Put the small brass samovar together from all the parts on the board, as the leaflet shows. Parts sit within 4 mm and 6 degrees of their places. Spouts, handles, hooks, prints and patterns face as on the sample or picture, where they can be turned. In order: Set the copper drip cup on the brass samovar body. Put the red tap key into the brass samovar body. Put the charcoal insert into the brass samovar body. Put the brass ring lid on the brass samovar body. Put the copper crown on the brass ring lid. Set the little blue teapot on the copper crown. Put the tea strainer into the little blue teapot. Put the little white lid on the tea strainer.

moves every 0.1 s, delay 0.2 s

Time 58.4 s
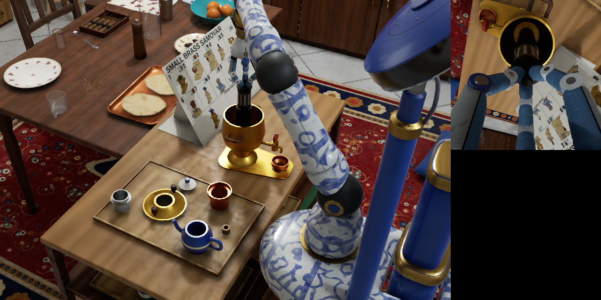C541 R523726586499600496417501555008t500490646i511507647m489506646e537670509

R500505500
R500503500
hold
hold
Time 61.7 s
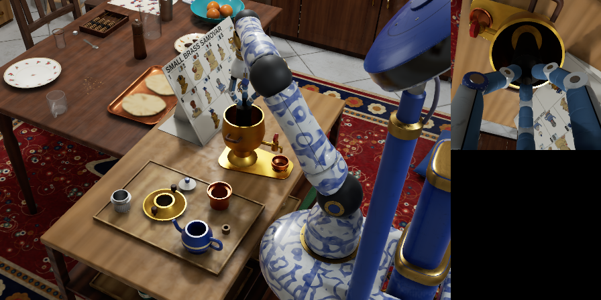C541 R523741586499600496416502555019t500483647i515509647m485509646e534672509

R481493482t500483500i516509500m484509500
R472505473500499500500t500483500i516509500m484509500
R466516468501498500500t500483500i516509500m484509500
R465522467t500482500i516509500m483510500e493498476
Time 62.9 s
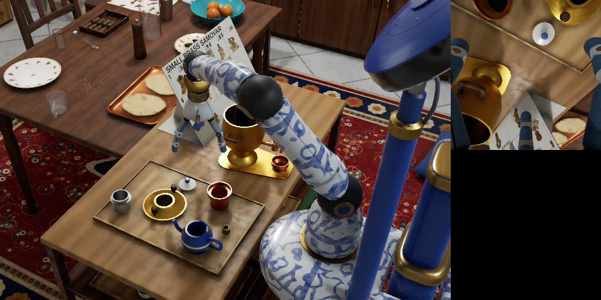C541 R487758551500600498415501552142t500420647i571541647m429541647e526673486

R467530469500499501500e485513484
R468531469500498501500e484515484
R469531470
R473530475
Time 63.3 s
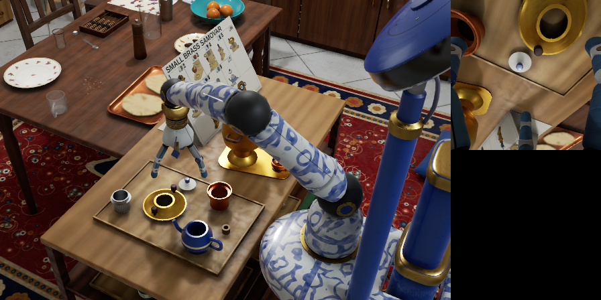C541 R474769540500600499414501550142t500419647i571541647m430540647e520677481

R482526483500499501500
R490519490
R496510496
hold
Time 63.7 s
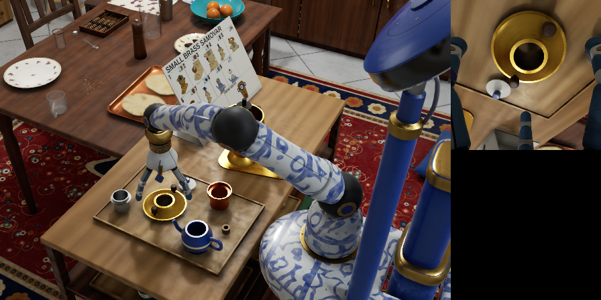C541 R465780530500600499413501549142t500419647i571541647m430540647e514684477

hold
R501501500
R500502500
R500508500
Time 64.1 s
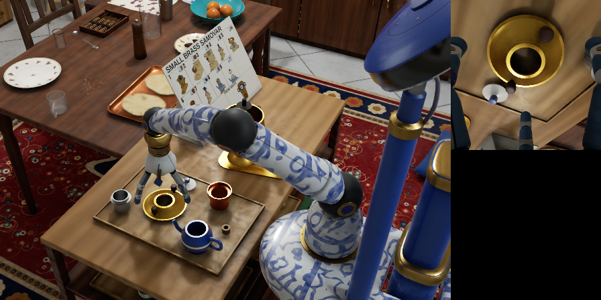C541 R464782530500600499413500549142t500419647i571541647m430540647e513685476

R500514500
R500520500
R500524501
R501524501
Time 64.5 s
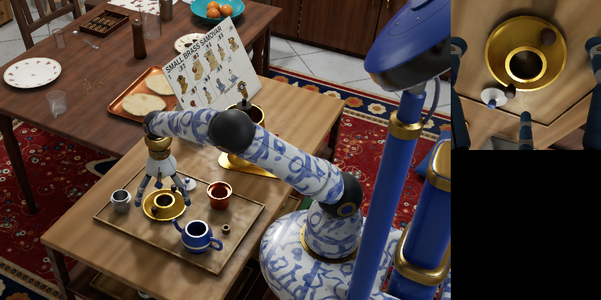C541 R464787530500600499413500549142t500419647i571541647m430540647e511687477

R501521500e494508498
R500516500e496506497
R500511500
R501506500
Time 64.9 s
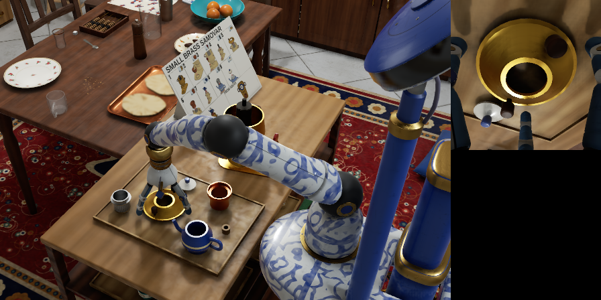C541 R464795530500600499413500549142t500419647i571541647m430540647e508692477

hold
hold
hold
Rt500503500i498499500m502499500
Rt500509500i493496500m507496500
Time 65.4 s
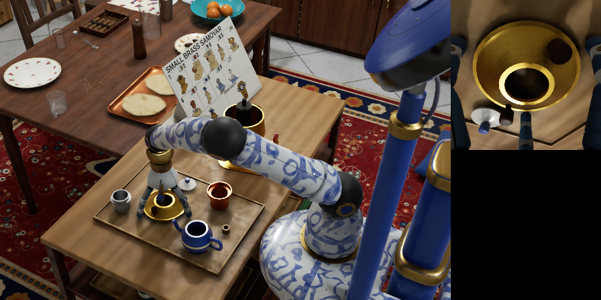C541 R464796530500600499413500549142t500419647i571541647m430541647e508692478

Rt500512500i490494500m510494500
Rt500510500i491495500m509495500
Rt500501501i497498501m504498501
Rt500504502i492495503m508495503
R500501500t500509502i486491503m514492503
